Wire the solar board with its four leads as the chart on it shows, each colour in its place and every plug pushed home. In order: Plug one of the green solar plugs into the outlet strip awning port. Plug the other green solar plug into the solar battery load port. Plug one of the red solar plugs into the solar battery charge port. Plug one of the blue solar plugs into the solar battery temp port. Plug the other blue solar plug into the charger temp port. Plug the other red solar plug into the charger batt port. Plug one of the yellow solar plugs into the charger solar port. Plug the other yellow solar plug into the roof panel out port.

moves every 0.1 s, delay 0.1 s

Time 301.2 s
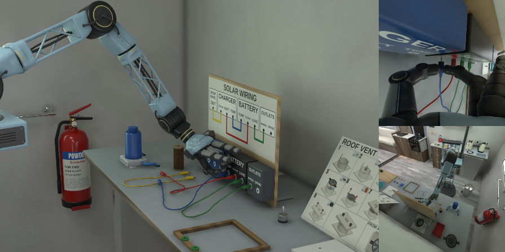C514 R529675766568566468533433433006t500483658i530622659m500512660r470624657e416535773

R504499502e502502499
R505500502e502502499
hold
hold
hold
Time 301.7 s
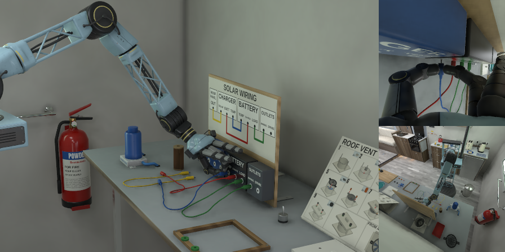C514 R530675767568566468533433433006t500483658i530622659m500512660r470624657e416536773

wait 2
Rt500505497i500503497m500492496
R500499500t500502499i500501499m500497499r500501499
Rt500499500i500499500m500501500r500501500
R500500500i500499501
R498501499501499499500t500498500i500499501
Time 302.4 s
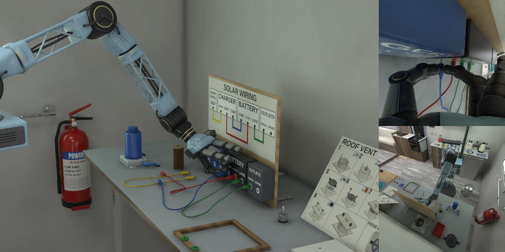C514 R530675767568566468533433433007t500483658i530622659m500513661r470624658e416535773

R495501497502498497500t500497500i500501500m500504500
R494501496502496495500t500494500i500501499m500507500e484504517
R493502495503495494500m500507500e486504514
R493503494503495494500i500501499e492501507
R493502493503495494500i500504496e501498498
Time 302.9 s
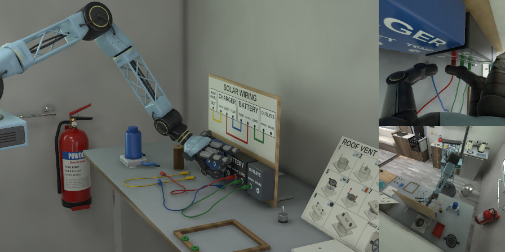C514 R528675765574562475532434432018t500478658i530621660m500519661r470624657e411537778

R494501495504494494500e510493488
R494504495505493493500e521491476
R495505494506492491500e530494467
R495504494506491489500i500503497e529499469
R496502496505493492500e519501480
